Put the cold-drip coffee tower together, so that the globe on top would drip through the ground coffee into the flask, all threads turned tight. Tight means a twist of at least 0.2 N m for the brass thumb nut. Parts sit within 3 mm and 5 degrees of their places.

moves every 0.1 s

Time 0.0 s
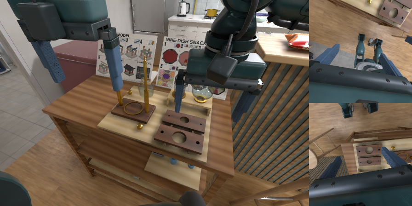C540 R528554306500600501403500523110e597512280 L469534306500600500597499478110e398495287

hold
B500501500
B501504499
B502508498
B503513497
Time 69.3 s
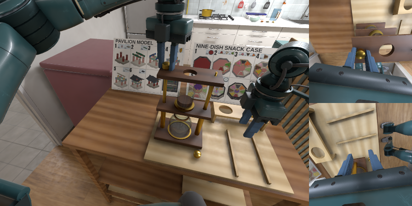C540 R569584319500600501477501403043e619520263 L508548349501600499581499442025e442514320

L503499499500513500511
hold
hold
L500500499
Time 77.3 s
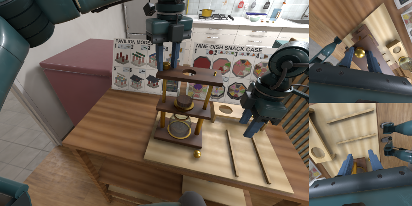C540 R569584319500600501477501403043e618520263 L509548349501600499591499542037e442509318

L500500500499444500500
L500500500499443499500
L500500500500443500500
L499500500500444500500e500490495
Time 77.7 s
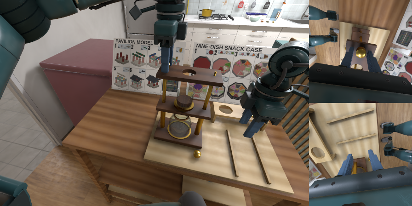C540 R569584319500600501477501403043e618520263 L509548349501600499529501596037e442507317

L500500500500444500500
L500500500500444500500
L500500500499444500500
L499500501500443500500
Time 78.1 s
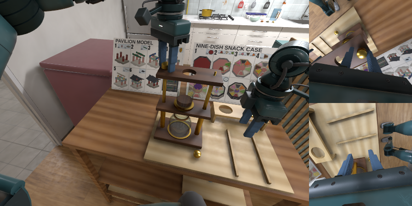C540 R569584319500600501477501403043e618520263 L509548349501600499440502580037e442503315

L499500500500443500500e501489494
L500500500500444500500
L500500500500448500500
L500500500500467500500
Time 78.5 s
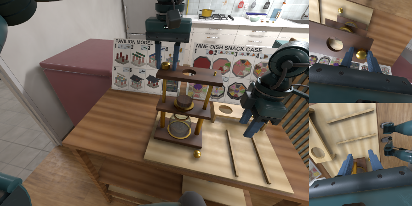C540 R569584319500600501477501403043e618520263 L509548349501600499401501514037e443499313

L500500500500488500500
L500500500500498500500
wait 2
L499500500
L498499500499500500464
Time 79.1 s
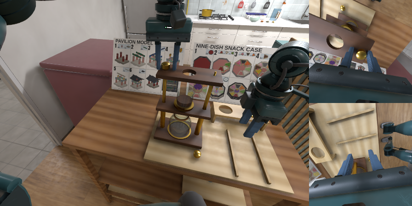C540 R569584319500600501477501403043e618520263 L509548349501600499400501510037e443499312

L498499500
L499500500
hold
L500500500500504500500
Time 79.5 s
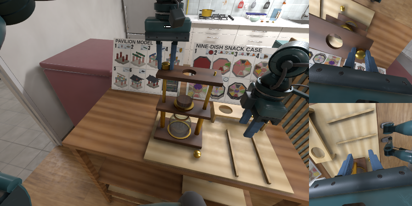C540 R569584319500600501477501403043e618520263 L508548349501600498400501509025e443499312

L500500500500522500500
L500500500500541500500e499505503
L500500500501551500500
L501500500501552500500
